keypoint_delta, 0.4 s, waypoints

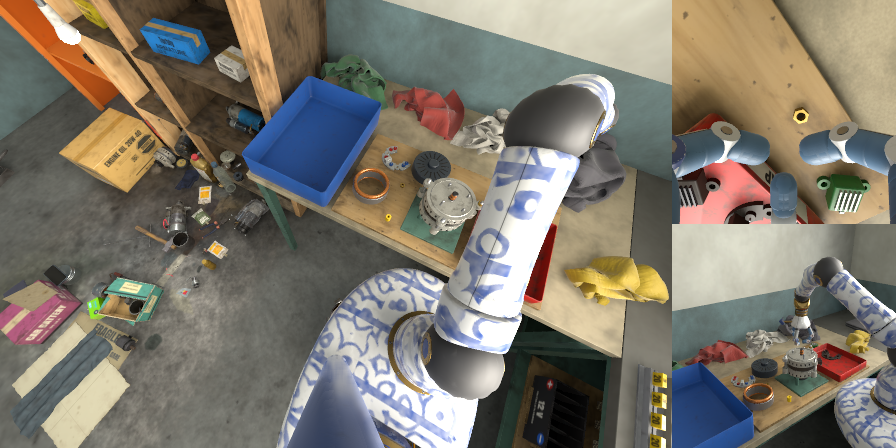R 511 638 403, -1 100 1, 100 1 -8, 23, tips 0 -19 132, 17 10 132, -17 9 132. Base. Camera 711, 0 92 40, 100 0 0

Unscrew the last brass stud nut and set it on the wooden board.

R441450460510500526486500474t500500500i500500500m500500500 B500500500
